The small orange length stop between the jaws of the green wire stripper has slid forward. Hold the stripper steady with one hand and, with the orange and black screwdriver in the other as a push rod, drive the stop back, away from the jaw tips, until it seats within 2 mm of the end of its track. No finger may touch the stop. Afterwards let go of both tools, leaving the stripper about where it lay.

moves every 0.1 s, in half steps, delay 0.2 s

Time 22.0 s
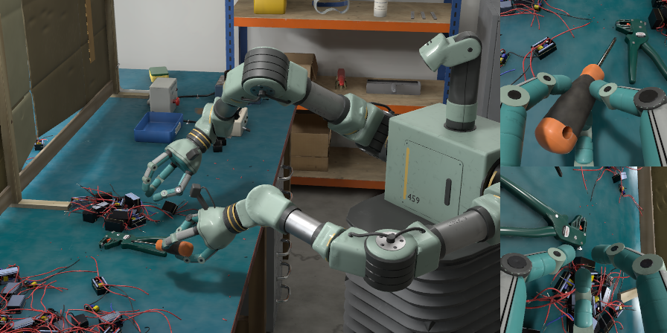C524 R440717692435557450425459552020t500482646i515509646m484509647e508638675 L459722636419552527499453588025t500515645i520490646m480489646e563698579

L532506512531472486500
L532506512531470486500
L532506514531470486500
L530506516531470488500
L529510519531470490500t499476485i466517476m535516476e497514508
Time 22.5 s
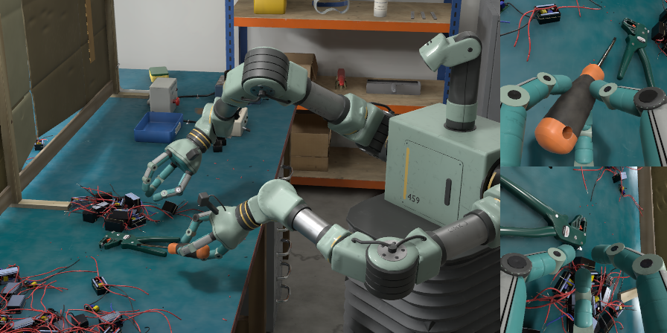C524 R440717692435557450425459552020t500482646i515509646m484509647e508638675 L466724638421557521472435571025t500515645i520490646m480489646e564702578

Re500500502 L529510521531468492500e497498504
L527510521532468494500e496488502
L527510521532468494500e496484502
L525512523532470496500e494476503
L523516523532470498500e492450501
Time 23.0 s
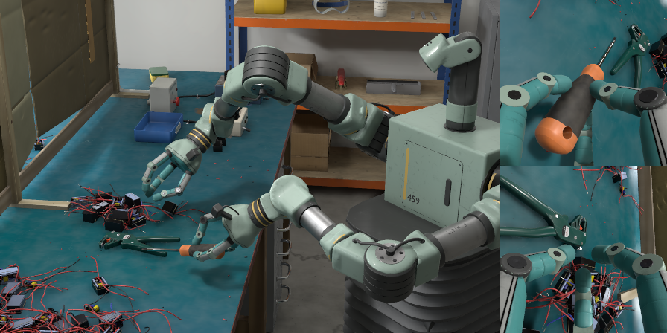C524 R440717692435557450425459552020t500482646i515509646m484509647e508637676 L472727642421559516451424542025t500515645i520490646m480489646e563703579

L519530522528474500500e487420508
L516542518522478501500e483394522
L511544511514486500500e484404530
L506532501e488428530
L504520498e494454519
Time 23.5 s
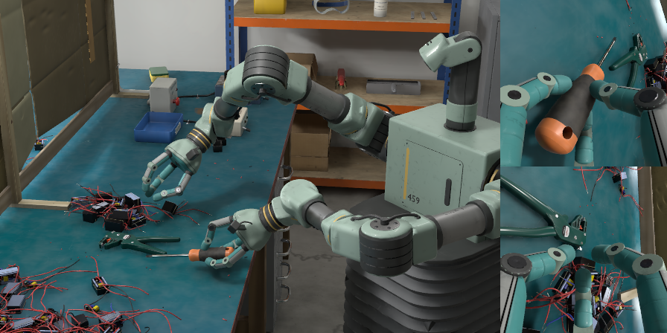C524 R440717692435557450425459552020t500482646i515509646m484509647e508637676 L477733647419557512444418512025t500515645i520490646m480489646e561689581

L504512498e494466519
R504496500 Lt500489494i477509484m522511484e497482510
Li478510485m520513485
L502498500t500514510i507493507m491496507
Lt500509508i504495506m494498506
